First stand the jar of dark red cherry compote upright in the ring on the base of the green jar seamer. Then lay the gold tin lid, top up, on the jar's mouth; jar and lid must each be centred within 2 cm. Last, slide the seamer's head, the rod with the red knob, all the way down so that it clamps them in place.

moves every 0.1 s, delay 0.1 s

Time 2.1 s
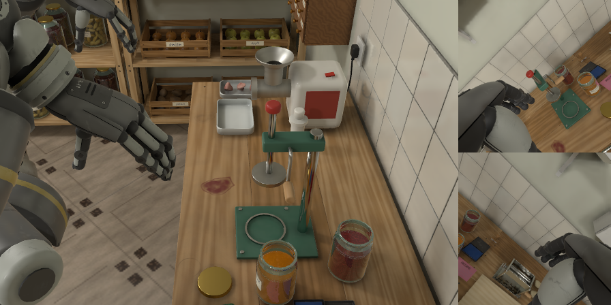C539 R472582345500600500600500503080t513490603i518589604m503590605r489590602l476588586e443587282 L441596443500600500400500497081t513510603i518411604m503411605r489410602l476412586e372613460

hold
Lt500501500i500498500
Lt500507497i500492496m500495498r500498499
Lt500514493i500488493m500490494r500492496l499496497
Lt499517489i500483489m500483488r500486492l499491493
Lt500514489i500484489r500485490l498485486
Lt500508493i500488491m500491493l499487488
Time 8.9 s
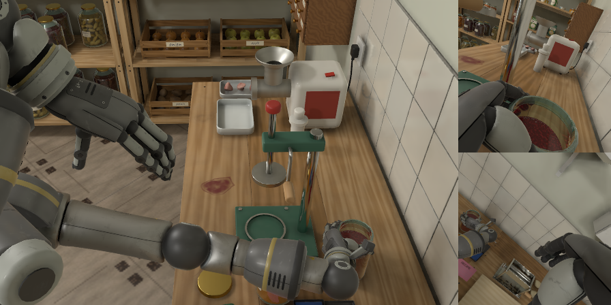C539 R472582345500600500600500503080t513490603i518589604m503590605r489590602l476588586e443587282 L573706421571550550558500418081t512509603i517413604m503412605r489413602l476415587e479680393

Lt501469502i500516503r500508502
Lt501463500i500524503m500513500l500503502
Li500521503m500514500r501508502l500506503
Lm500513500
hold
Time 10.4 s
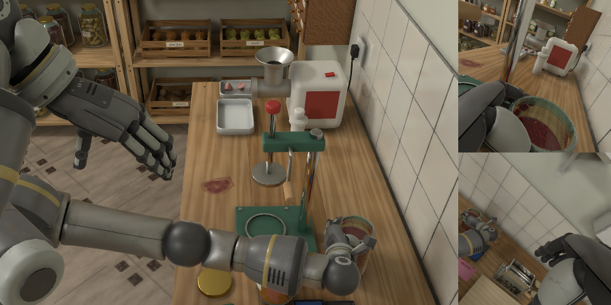C539 R472582346500600500600500503080t513490603i518589604m503590605r489590602l476588586e443587282 L573703421571549550558500418079t511506604i517415605m503413605r489413602l476420590e479680395

L482480495500506500500
L475481493500507499500
L470486495500507499500
L467491500501507499500e479530528
L466499506501506499500e475535521
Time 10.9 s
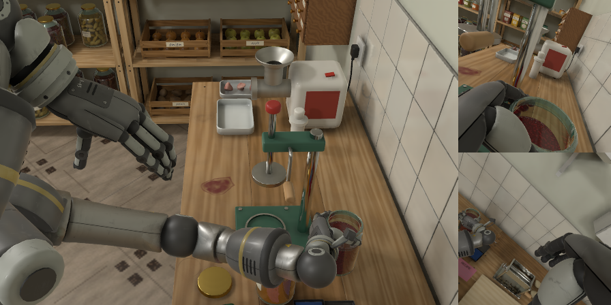C539 R472582345500600500600500503080t513490603i518589604m503590605r489590602l476588586e443587282 L562694418576549543549500413080t512507604i516415605m502414605r489414602l476421590e472693411

L467505509501505499500e472536515
L469507512501505499500e471534513
L469507514500505498500e469532512
L469504515500507499500i500517503m502512501r501508501l501500500e467529512
L470501517500508499500
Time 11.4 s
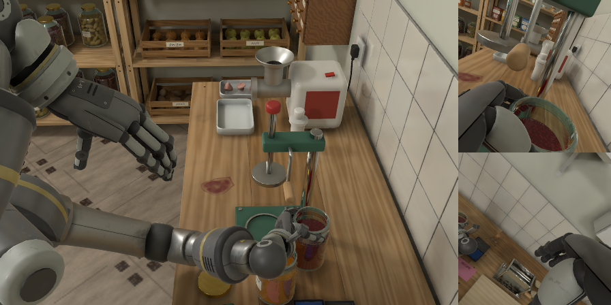C539 R472582345500600500600500503080t513490603i518589604m503590605r489590602l476588586e443587282 L545698424581547534539500408080t512507604i516415605m502414605r489414602l476421590e456712420

L472499519500509499500
L473499520500510500500t503463501i500518502l500502501
L475498522500511500500
L478498524500511500500
L482499527500512500500e464496536
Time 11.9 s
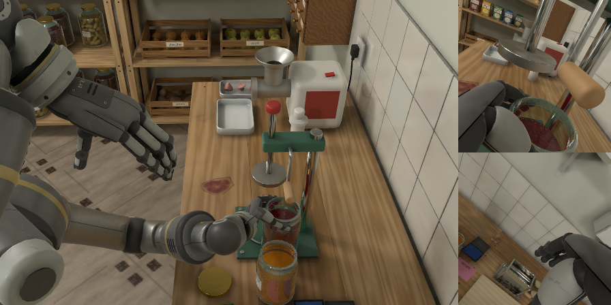C539 R472582346500600500600500503080t513490603i518589604m503590605r489590602l476588586e443587282 L530699434586547519522500402079t512507604i517416605m503414606r489414602l476421590e437720434

L485500529501513500500i500516502m501512500l500501500e462491537
L489500527501512500500e465489532
L492500522500511500500e470489525
L495502514500507500500r502509501l500499500e479492516
L497503507500503500500e489497508
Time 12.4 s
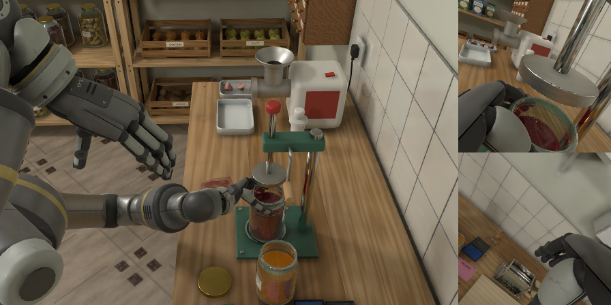C539 R472582346500600500600500503080t513490603i518589604m503590605r489590602l476588586e443587282 L523700448588547499499500400079t512507604i517416605m503414606r489414602l476421590e418716451

L498504502e494501502
L499505501e496502500
L499503500l500502501
hold
hold
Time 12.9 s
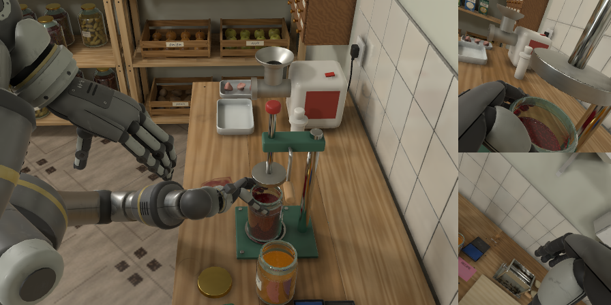C539 R472582346500600500600500503080t513490603i518589604m503590605r489590602l476588586e443587282 L522703450588547496496500400079t512507604i517416605m503414606r489414602l475420590e415715453

L499499500
L500501500t501475502i500511502m501509500r501507501l501500500
Lt500492502i500504501m500503500r500502501l501500500
Lt499500500i500499500m500499500r500499500l500499500
Lt499500500
